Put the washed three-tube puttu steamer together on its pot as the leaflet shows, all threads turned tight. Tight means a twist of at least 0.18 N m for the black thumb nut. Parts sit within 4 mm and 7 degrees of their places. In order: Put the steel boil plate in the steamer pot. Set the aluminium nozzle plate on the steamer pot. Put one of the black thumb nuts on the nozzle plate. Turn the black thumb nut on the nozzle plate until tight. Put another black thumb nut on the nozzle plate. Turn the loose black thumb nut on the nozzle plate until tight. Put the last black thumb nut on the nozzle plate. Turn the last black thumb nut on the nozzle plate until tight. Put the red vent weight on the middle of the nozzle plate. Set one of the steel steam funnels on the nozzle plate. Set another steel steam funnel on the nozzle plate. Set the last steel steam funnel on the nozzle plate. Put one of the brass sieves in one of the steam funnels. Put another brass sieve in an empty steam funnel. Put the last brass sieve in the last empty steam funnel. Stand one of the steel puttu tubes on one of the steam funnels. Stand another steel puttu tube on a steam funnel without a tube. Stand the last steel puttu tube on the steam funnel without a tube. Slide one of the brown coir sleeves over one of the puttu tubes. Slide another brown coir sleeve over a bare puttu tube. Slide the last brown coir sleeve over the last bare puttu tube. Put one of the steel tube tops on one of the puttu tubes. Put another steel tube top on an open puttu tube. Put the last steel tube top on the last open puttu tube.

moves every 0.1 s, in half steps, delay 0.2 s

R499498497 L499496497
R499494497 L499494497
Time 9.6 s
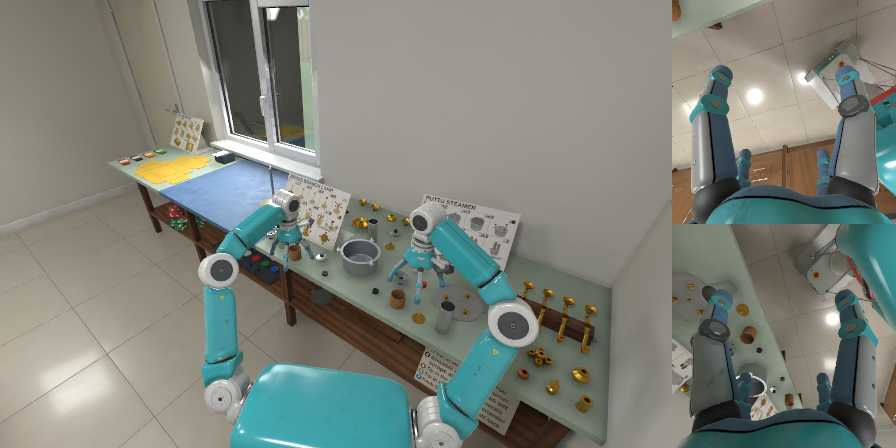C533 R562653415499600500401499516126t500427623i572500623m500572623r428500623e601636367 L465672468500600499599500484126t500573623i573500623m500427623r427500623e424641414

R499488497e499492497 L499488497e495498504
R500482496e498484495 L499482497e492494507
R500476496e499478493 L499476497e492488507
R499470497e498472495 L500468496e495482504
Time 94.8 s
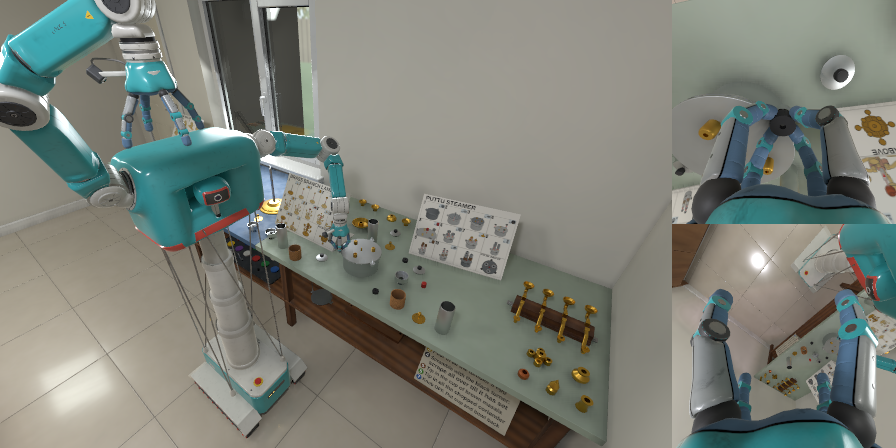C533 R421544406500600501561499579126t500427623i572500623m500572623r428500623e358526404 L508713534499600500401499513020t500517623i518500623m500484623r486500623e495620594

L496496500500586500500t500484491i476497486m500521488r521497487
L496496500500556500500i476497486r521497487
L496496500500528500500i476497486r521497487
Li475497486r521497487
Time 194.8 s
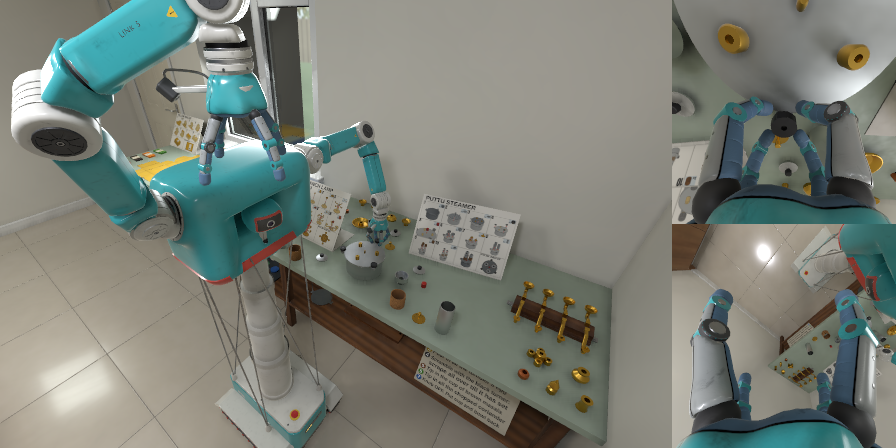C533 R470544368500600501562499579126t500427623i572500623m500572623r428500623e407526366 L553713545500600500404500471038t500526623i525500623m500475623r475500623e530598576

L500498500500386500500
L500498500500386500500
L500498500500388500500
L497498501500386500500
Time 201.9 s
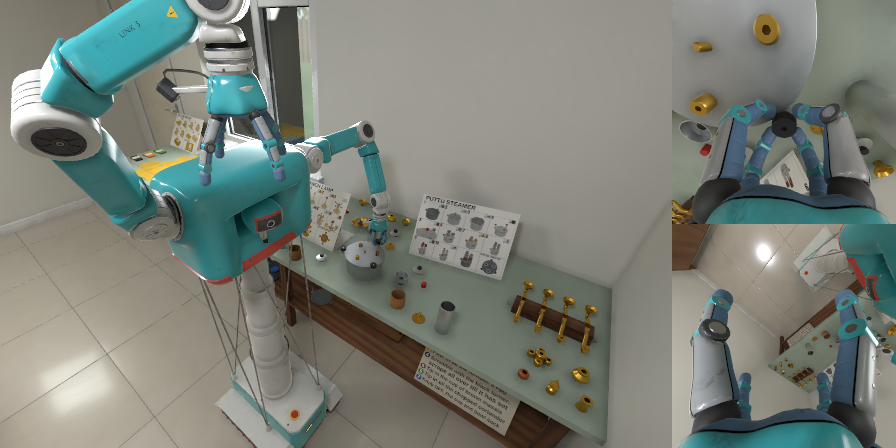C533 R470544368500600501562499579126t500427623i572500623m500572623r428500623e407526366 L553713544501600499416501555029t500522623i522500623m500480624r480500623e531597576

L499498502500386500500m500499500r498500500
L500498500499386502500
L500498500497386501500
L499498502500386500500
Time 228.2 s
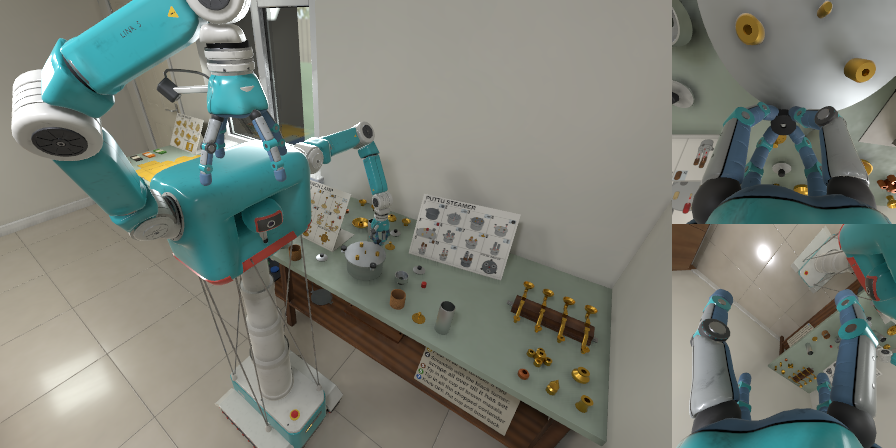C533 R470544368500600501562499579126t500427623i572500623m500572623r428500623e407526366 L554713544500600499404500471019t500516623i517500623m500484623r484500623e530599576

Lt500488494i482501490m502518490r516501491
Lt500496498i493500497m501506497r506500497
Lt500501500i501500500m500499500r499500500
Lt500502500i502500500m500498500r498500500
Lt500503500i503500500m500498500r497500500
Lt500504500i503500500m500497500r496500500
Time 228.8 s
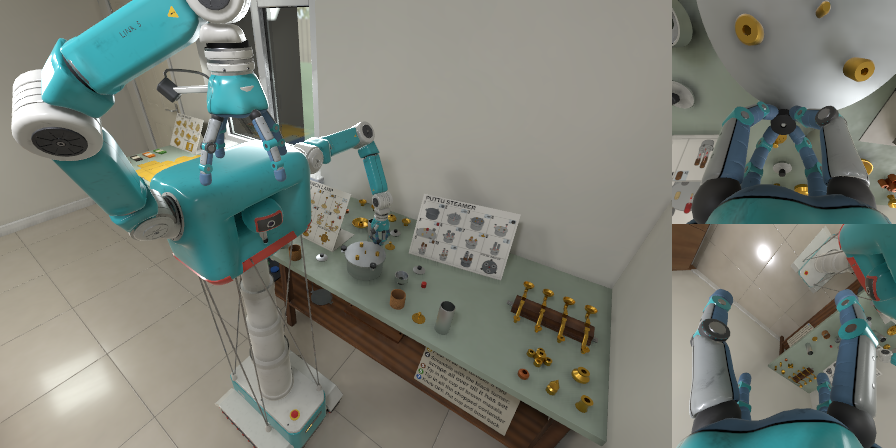C533 R470544368500600501562499579126t500427623i572500623m500572623r428500623e407526366 L554712544500600500404500471022t500518623i518500624m500482624r483500623e530598576

Lt500511500i511500499m500488499r488500500
Li510500500
Li507500500m500492500
Li503500500m500497500
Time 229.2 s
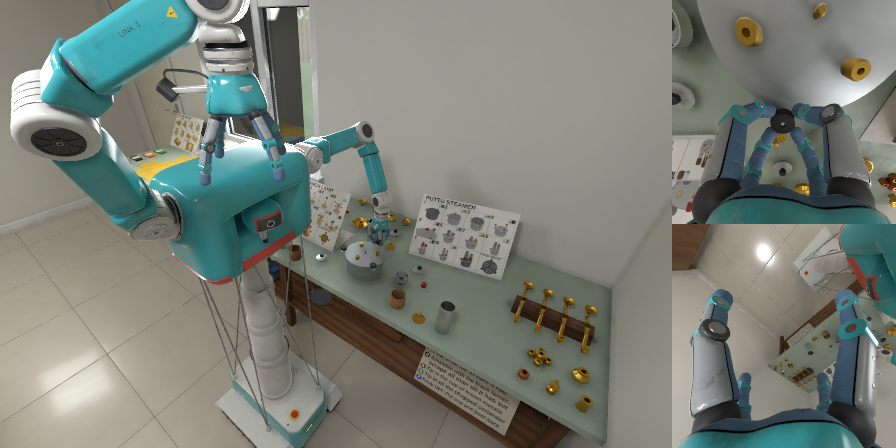C533 R470544368500600501562499579126t500427623i572500623m500572623r428500623e407526366 L554712544500600499404500472032t500523624i523500624m500478624r478500623e530598576

hold
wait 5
L500496500
L500484500
L503470499
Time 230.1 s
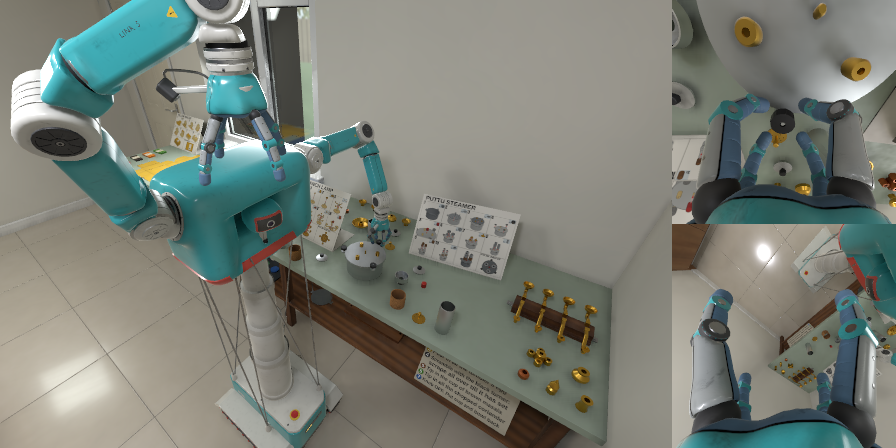C533 R470544368500600501562499579126t500427623i572500623m500572623r428500623e407526366 L554712544500600499404500472046t500530623i530500623m500470623r470500623e530598576

L512462495
L526464489500498500500
L554478479500496500500
L580494470500492500500
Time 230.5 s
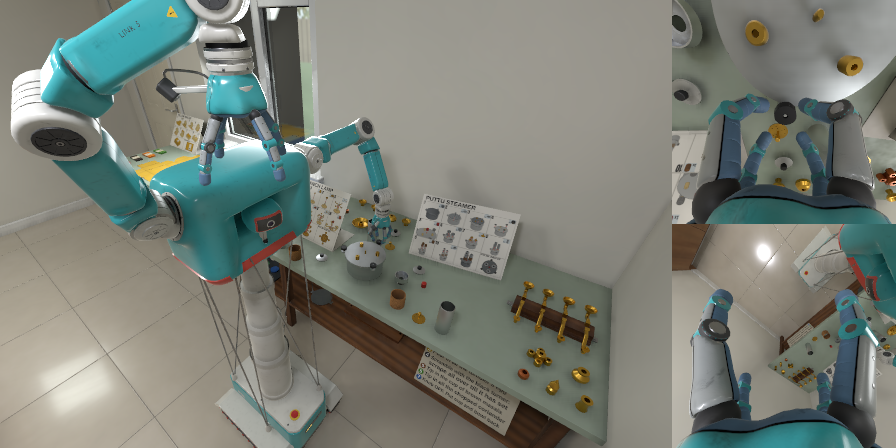C533 R470544368500600501562499579126t500427623i572500623m500572623r428500623e407526366 L556707543500600500404500472046t500530623i530500623m500470623r470500623e530594576

L593510462500488500500
L601518452500486500500e536576463
L591522440500484500500
L579522429501484498500
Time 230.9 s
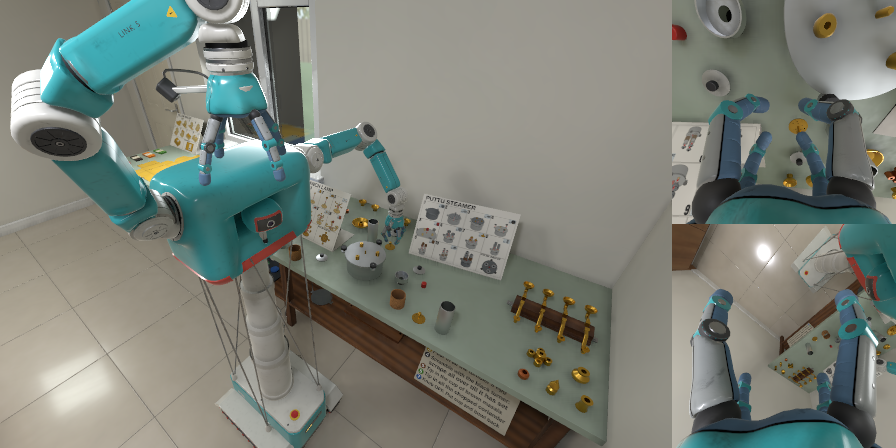C533 R470544368500600501562499579126t500427623i572500623m500572623r428500623e407526366 L571705537500600499406500466046t500530623i530500623m500470623r470500623e534601573

L564522419501484498500
L554522409501484498500
L541526402500488500500
L534530403500492500500
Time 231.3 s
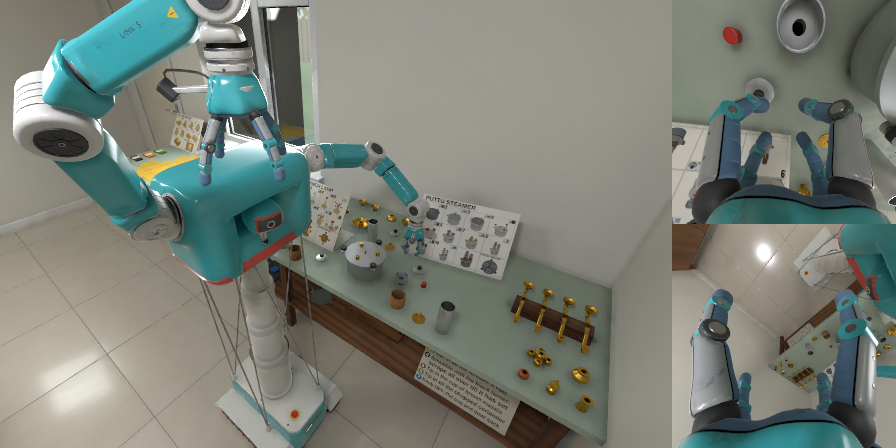C533 R470544368500600501562499579126t500427623i572500623m500572623r428500623e407526366 L590711521500600499410499456046t500530623i530500623m500470623r470500623e542618560

L526534423501494498500
L517536448
L507532474
L503522490
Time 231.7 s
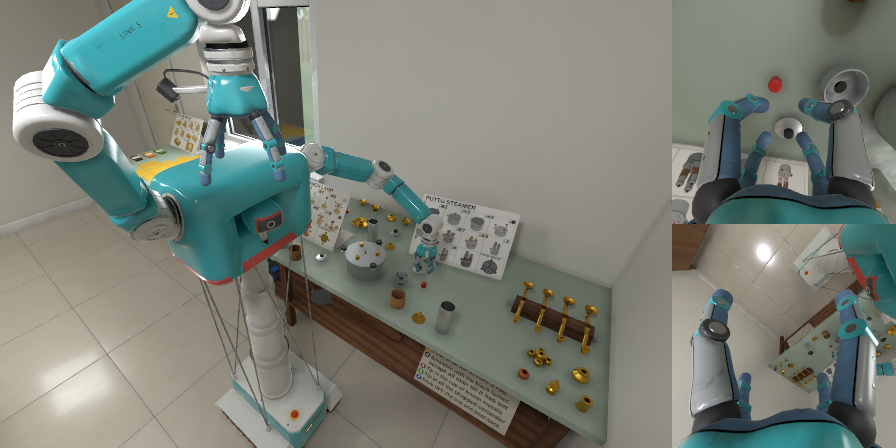C533 R470544367500600501562499579126t500427623i572500623m500572623r428500623e407526366 L598718501499600500414499449046t500530623i530500623m500470623r470500623e548629541

L501510498
hold
L499498502
hold
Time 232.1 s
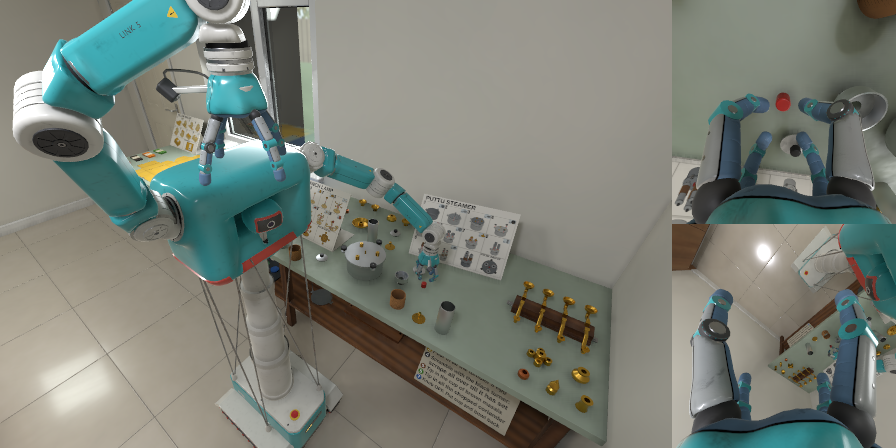C533 R470544368500600501562499579126t500427623i572500623m500572623r428500623e407526366 L599723497500600500414500449046t500530623i530500623m500470623r470500623e548634535

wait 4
L500500500
hold
hold
hold
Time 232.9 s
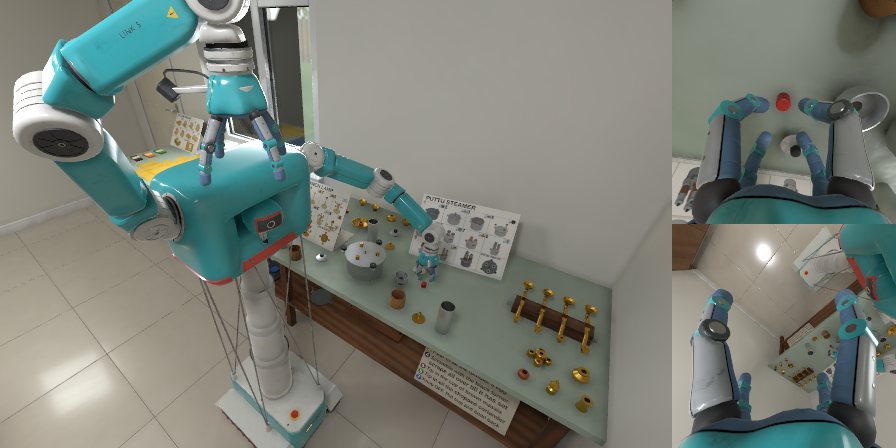C533 R470544367500600501562499579126t500427623i572500623m500572623r428500623e407526366 L599724497500600500414500449046t500530623i530500623m500470623r470500623e548634535

L499508502t500497499i497500499m500503499r503500499
L501520503t500492498i489500497m500511497r511500497
L501530503t500497499i496500499m500504499r503500499
L499538502t500493498i489500497m500511497r510500497
L497542501t500502501i503500502m500497502r497500502
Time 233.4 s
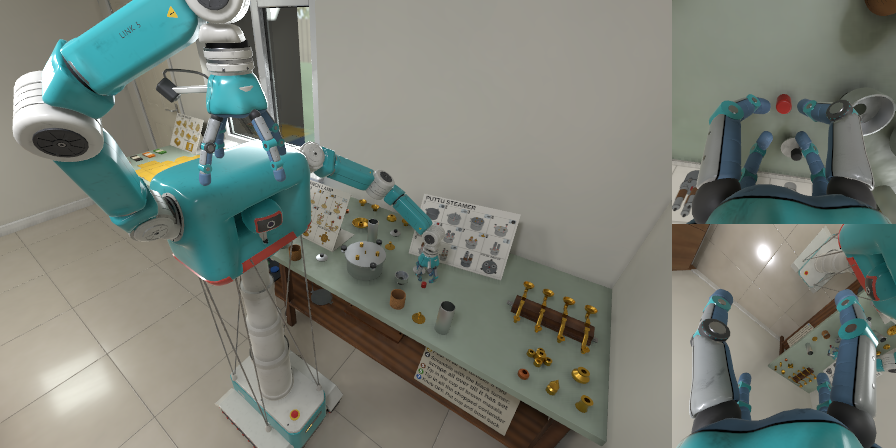C533 R470544368500600501562499579126t500427623i572500623m500572623r428500623e407526366 L599726497500600500414500449040t500527623i527500622m500473622r473500622e548635533

L499540502i504500502m500496502
L499524502r495500502
L500508500
hold
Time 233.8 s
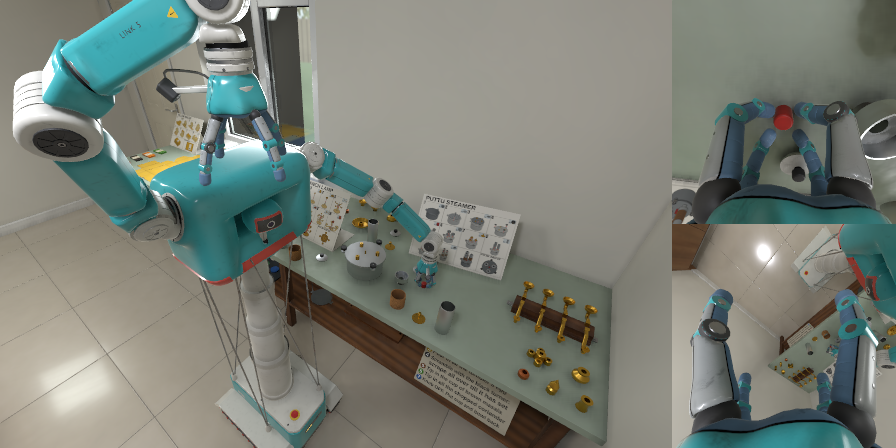C533 R470544367500600501562499579126t500427623i572500623m500572623r428500623e407526366 L600735498500600500414500449035t500525622i524500623m500476623r476500623e546641526

hold
hold
L498494499t500495500i495500500m500505500r505500500
hold
Lt500495500i494500500m500506500r505500500
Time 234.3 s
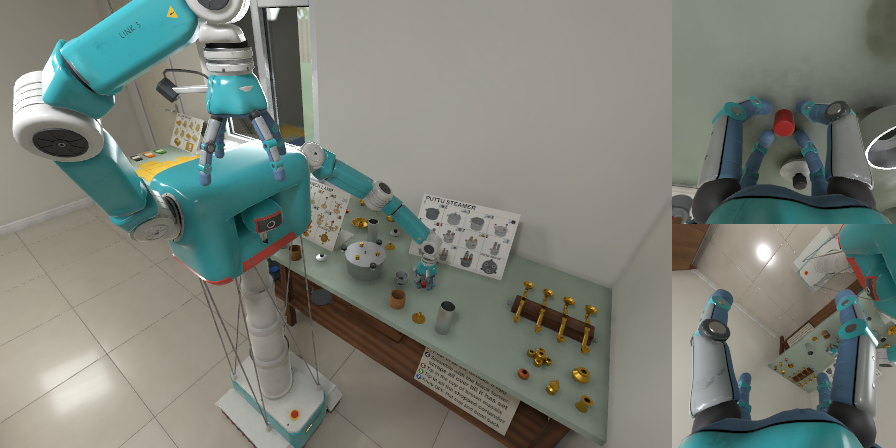C533 R470544367500600501562499579126t500427623i572500623m500572623r428500623e407526366 L600737497500600500414500449039t500526623i527500623m500474623r473500623e546642524

L499496502t500495500i494500500m500506500r505500500
Lt500495500i494500500m500506500r505500500
Lt500495500i494500500m500506500r505500500
L498496499t500495500i494500500m500506500r505500500
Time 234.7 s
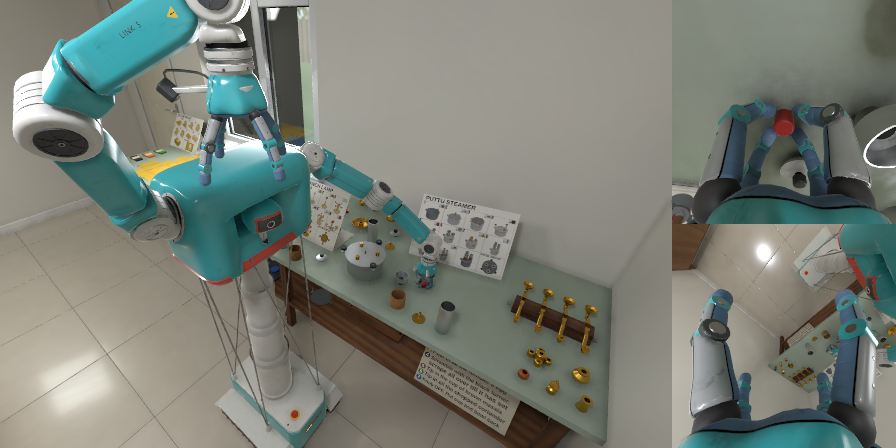C533 R470544367500600501562499579126t500427623i572500623m500572623r428500623e407526366 L600736497500600500414500449028t500520623i521500623m500479623r479500623e546642525

Lt500495500i494500500m500506500r505500500
Lt500501500m500501499r506500500
L499496502t500494497i490500495m500511495r509500496
L499484502t500483490i476500484m500525484r523500485
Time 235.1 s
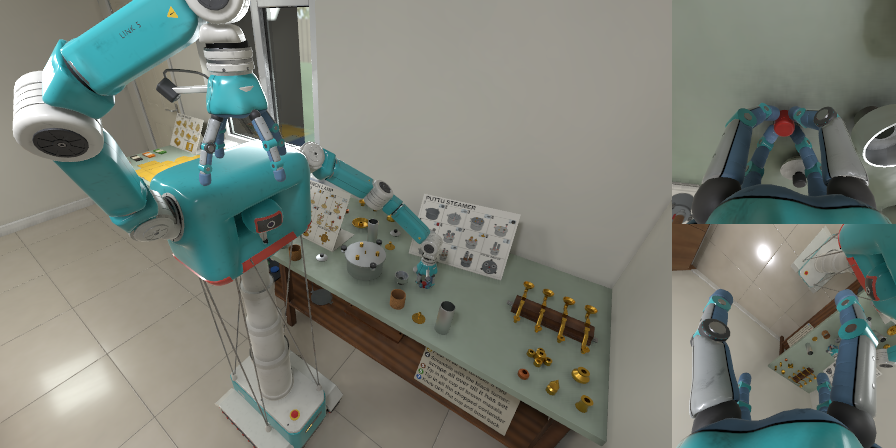C533 R470544367500600501562499579126t500427623i572500623m500572623r428500623e407526366 L600736497500600500414500449018t500516624i516500624m500484624r483500624e546642525

L499466502t500475483i465500472m500535473r533500473
L496442503t500474482i464500470m500536470r535500471
L488424505r534500472
L478416511t500476483m500535471
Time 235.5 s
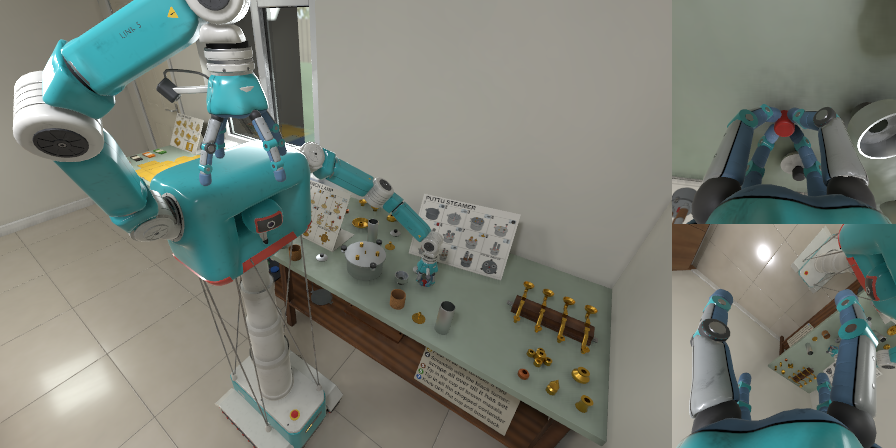C533 R470544367500600501562499579126t500427623i572500623m500572623r428500623e407526366 L600733497500600500414500449014t500514622i513500623m500486623r486500623e547639528

L468416517r533500473
L455424524
L445434527499502502500
L434446535
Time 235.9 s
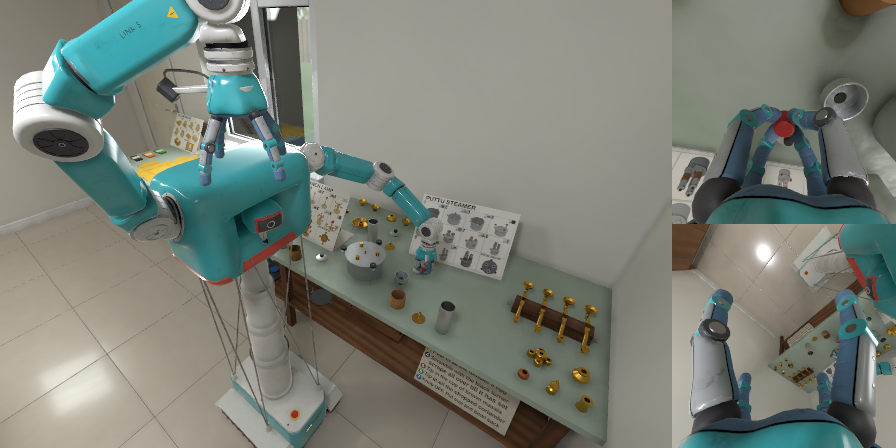C533 R470544367500600501562499579126t500427623i572500623m500572623r428500623e407526366 L595716500500600500414501449014t500514622i513500623m500486623r486500622e548627543

L424452541
L409460547
L400468551
L394476554
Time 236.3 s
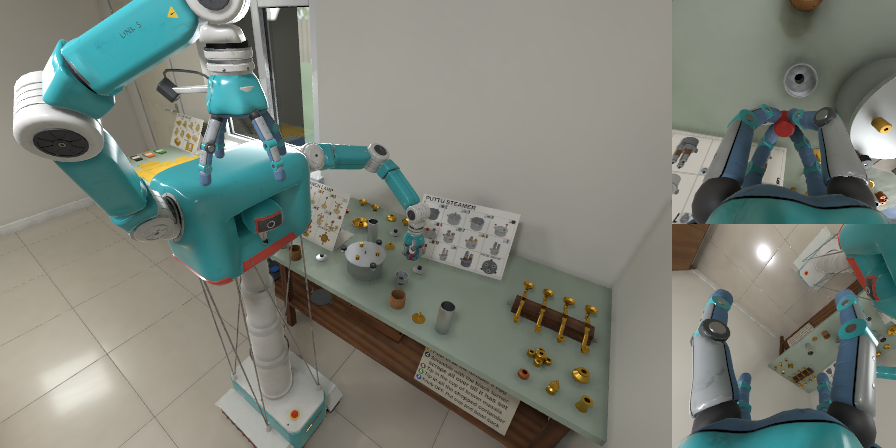C533 R470544367500600501562499579126t500427623i572500623m500572623r428500623e407526366 L581704507500600500414500449014t500514622i513500623m500486623r486500622e544614559

L393482556
L395488555
L400494551
L416504541
